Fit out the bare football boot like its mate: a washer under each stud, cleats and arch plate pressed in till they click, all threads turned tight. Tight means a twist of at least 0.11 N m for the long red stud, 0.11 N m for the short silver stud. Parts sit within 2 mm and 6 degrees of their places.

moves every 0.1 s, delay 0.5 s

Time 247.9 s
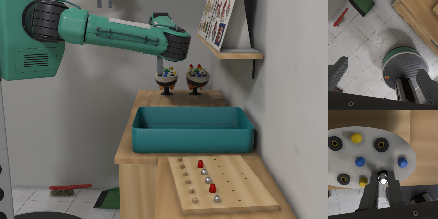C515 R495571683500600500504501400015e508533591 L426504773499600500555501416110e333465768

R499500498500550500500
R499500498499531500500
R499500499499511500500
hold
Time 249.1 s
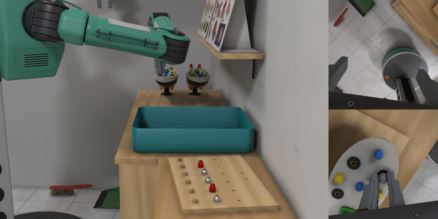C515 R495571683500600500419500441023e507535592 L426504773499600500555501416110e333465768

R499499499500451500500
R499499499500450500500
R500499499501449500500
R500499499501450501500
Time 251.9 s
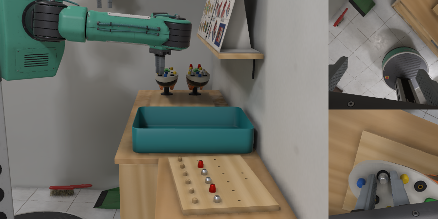C515 R495571683499600500435500576023e509524590 L426504773499600500555501416110e333465768

hold
hold
R500499498500500500477
hold
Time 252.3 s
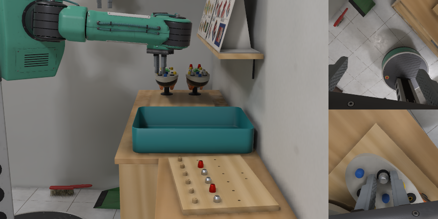C515 R495571683499600500418500557023e509523590 L426504773499600500555501416110e333465768

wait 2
R500500499500512500500
R500500499500532500500
R500500499500546500500
R500500499500550500500
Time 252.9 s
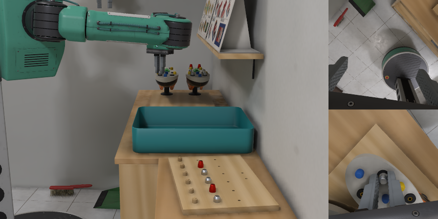C515 R495571683499600499418500557015e510523590 L426504773499600500555501416110e333465768

R500500498500543500500
R500500498500529500500
R500500498499520500500
R500500498499517500500
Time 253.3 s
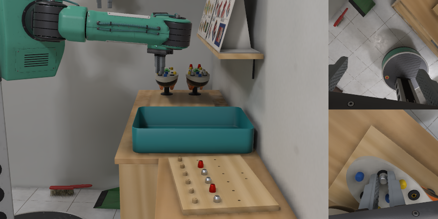C515 R495571683499600500433500574015e509524590 L426504772499600500555501416110e333465768

R500500498500516500500
R500500498500516500500
R500500498499525500500
R500500498499538500500
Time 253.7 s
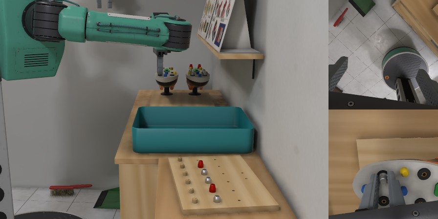C515 R495571683499600500492500600015e509525590 L426504773499600500555501416110e333465768

R500500498499547500500
R500500498499550500500
R500500498499543500500
R500500498499529500500
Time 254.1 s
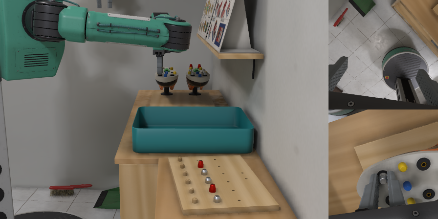C515 R495571683498600500520500598015e509526590 L426504773499600500555501416110e333465768

R500500498500519500500
R500500497500517500500
R500500497499517500500
R500500497499516500500
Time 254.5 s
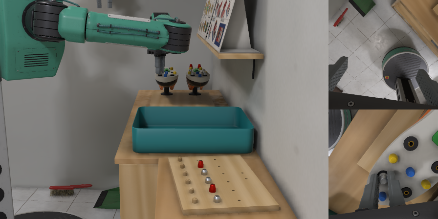C515 R495571683498600500578501562015e509527591 L426504773499600500555501416110e333465768

R500500498500524500500
R500500498499538500500
R499500497499547500500
R499500497500550500500
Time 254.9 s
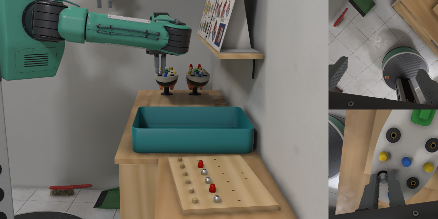C515 R495571683498600500594501535015e509528590 L426504773499600500555501416110e333465768

R499500497500551500500e500500500
R499500497499551500500
R499500498499550500500
R499500498499550500500
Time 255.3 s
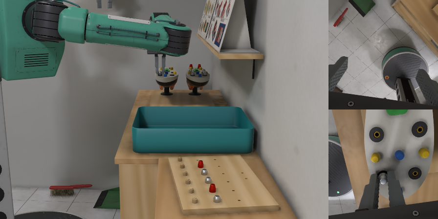C515 R495571683499600500599501488015e509529591 L426504773499600500555501416110e333465768

R499500498499550500500
R499500498499551500500
R499500498500551500500
R499500498500550500500
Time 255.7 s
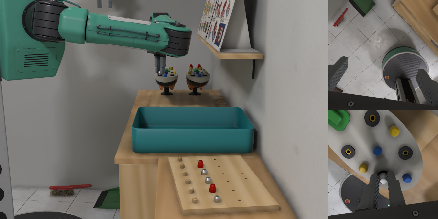C515 R495571683499600501563501422015e509530590 L426504773499600500555501416110e333465768

R499500498500550501500
R499500498500550501500
R499500498499539500500
R499500499499518500500
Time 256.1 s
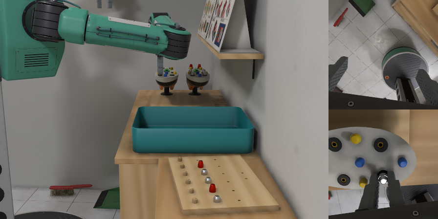C515 R495571683500600500490500401015e508532591 L426504773499600500555501416110e333465768

hold
hold
R499500499500500500500
hold
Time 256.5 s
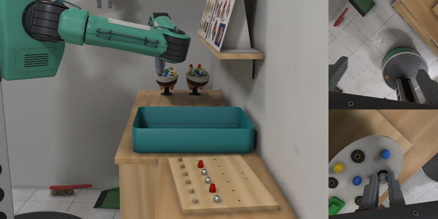C515 R495571683500600501430500429015e508534591 L426504773499600500555501416110e333465768

hold
R499500499500500500510
R499500499500500500508
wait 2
R500498498501488500500
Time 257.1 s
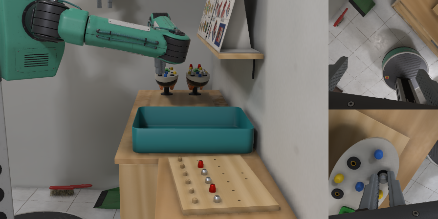C515 R495571683500600500419500441015e507535592 L426504773499600500555501416110e333465768

R500498498501467500500
R500499499500454500500
R499499499500451500500
R499499499500450500500
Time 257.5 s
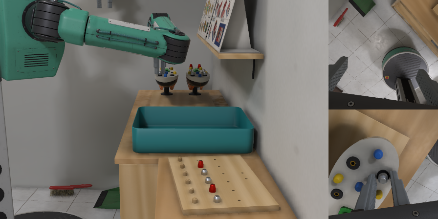C515 R495572683500600499419500441023e507535592 L426504773499600500555501416110e333465768

R500499499500449500500
R500499499501449501500
R500499498501450501500
R500499498501450500500
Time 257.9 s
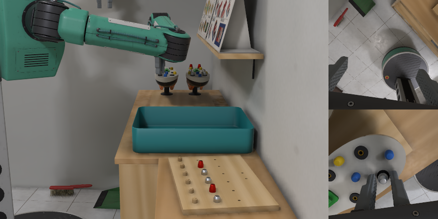C515 R495571683500600500459500409023e508533591 L426504772499600500555501416110e333465768

R499499499500449500500
R499499499500449500500
R500500499501450500500
R500500498501450500500
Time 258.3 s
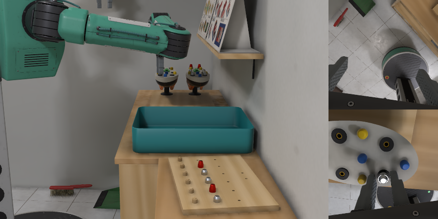C515 R495571683499600500544501410023e508531591 L426504773499600500555501416110e333465768

R500499498501450500500
R499498499501450500500
R499499499500450500500
R499499499500449500500
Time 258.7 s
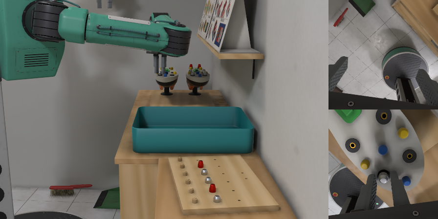C515 R495571683499600500594501467023e509529591 L426504773499600500555501416110e333465768

R500499499500449500500
R500499499501449500500
R500499499501450500500
R500499498500450500500
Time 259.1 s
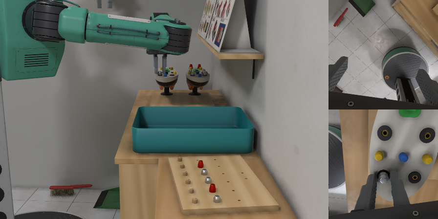C515 R495571683499600500591501542023e509527590 L426504773499600500555501416110e333465768

R500499498500450500500
R499499499500450500500
R499499499500449500500
R499500499501449500500
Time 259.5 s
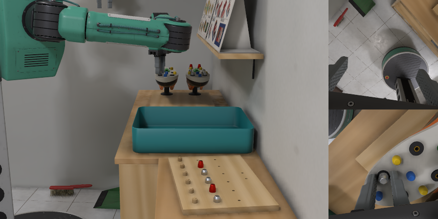C515 R495571683499600500535501594023e509525590 L426504773499600500555501416110e333465768

R500500498501450500500
R500499498500462500500
R500499499500482500500
R499499499500495500500
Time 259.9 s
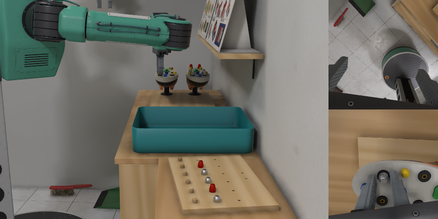C515 R495571683499600499459500591023e509524591 L426504773499600500555501416110e333465768

R499499499
hold
R500499499500501500477
hold
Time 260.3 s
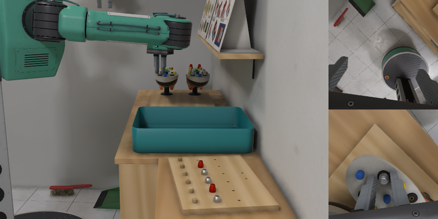C515 R495571682499600500418500557023e510523590 L426504772499600500555501416110e333465768

hold
hold
R500499499500511500500
R500499499500532500500
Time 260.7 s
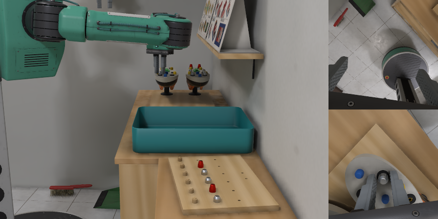C515 R495571683499600500418500557015e510523590 L426504773499600500555501416110e333465768

R500499499500546500500
R500499499500550500500
R500499498500551500500
R500499498500551500500
R500499498499550500500
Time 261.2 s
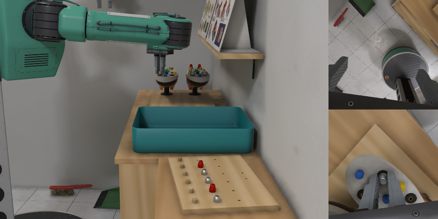C515 R495571683499600499426500568015e509524590 L426504773499600500555501416110e333465768

R500499498499550500500
R500499498499551500500
R500499498499551500500
R500499498500550500500
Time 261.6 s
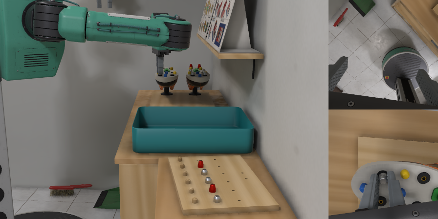C515 R495571683499600500494500600015e509525590 L426504773499600500555501416110e333465768

R500499498500550500500
R500499498499543500500
R500499498499529500500
R499499498500520500500
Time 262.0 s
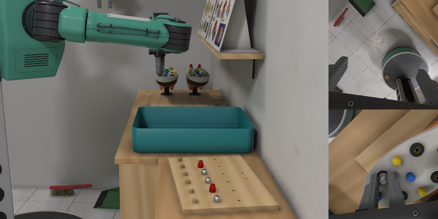C515 R495571683499600500566501576015e509527590 L426504773499600500555501416110e333465768

R499499497500517500500
R499499497500516500500
R499499497499517500500
R499499498499524500500
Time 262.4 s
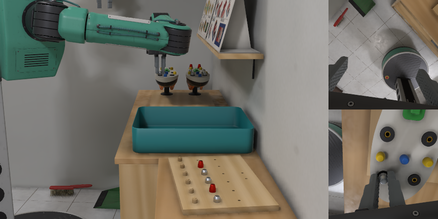C515 R495571683499600500598501517015e509528591 L426504773499600500555501416110e333465768

R499499498500538500500e500499501
R499499498500547500500
R499499498499550500500
R499499498499550500500
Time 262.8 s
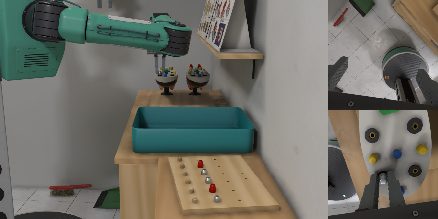C515 R495571683499600501600501490015e509529590 L426504773499600500555501416110e333465768

R499499498500550500500
R499499498500551500500
R499499498500551500500
R499499498500550500500
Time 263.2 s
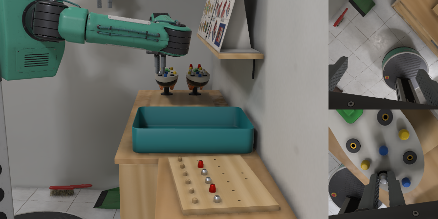C515 R495571683499600501577501436015e509529591 L426504773499600500555501416110e333465768

R499499498500551500500
R499499498500551501500
R499499498500550501500
R499499499499539500500
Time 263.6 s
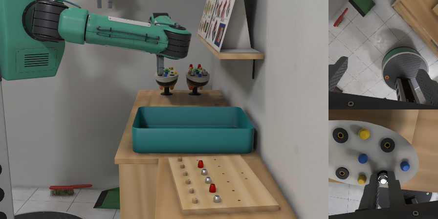C515 R495571683500600501509501400015e508532591 L426504773499600500555501416110e333465768

R499499499499518500500
R499499499500504500500
hold
hold
